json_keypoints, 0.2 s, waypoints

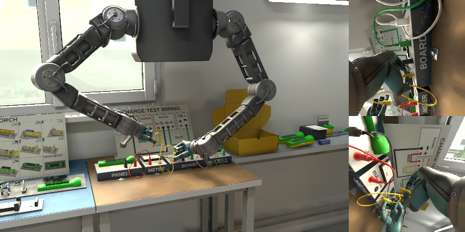R -64 -68 146, -1 85 -52, -100 -2 -1, 1, tips 19 34 106, 20 55 109, 6 46 63, -10 43 56. L -64 12 60, -37 -80 -47, 93 -36 -12, 1, tips 17 -33 107, 19 -54 109, 6 -45 62, -10 -43 56. Base. Camera 1320 -423 543, -93 30 -19, 31 95 -2
{"right": {"points": [-62.5, -170.0, 208.3, -53.1, -67.5, 145.6, -74.5, -67.9, 145.5], "thumb": [19.2, 34.2, 106.4], "index": [20.2, 55.4, 108.7], "middle": [6.3, 45.6, 62.9], "ring": [-10.1, 43.4, 55.9]}, "left": {"points": [-19.5, 107.9, 116.7, -53.8, 7.9, 58.9, -73.4, 15.4, 61.4], "thumb": [16.7, -33.4, 106.9], "index": [18.8, -53.8, 108.8], "middle": [6.4, -45.4, 62.5], "ring": [-10.0, -43.5, 55.9]}, "base": [0.0, 0.0, 0.000]}

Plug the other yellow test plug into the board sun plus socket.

{"right": {"points": [-62.2, -170.3, 208.4, -53.5, -67.9, 145.7, -73.5, -68.2, 145.5], "thumb": [20.0, 44.2, 101.4], "index": [20.7, 46.1, 103.3], "middle": [6.3, 45.6, 63.0], "ring": [-10.1, 43.7, 55.6]}, "left": {"points": [-15.9, 104.0, 113.0, -52.1, 6.5, 52.3, -70.6, 13.5, 55.3], "thumb": [20.1, -52.3, 94.9], "index": [23.7, -31.9, 91.9], "middle": [6.4, -45.4, 62.7], "ring": [-10.0, -43.5, 56.0]}}
